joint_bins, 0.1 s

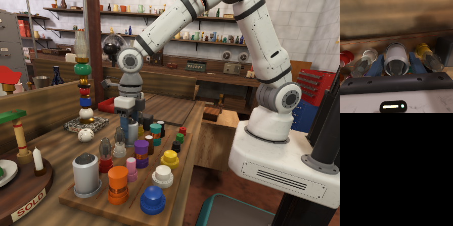R joints -36 32 103 0 45 26, 489 316 75, 0 0 -100, 18 -98 0, 58. Torso joints 384. Camera 167 747 340, 37 -86 -35, -90 -42 9

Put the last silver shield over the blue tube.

128 125 127 128 132 128 134 128
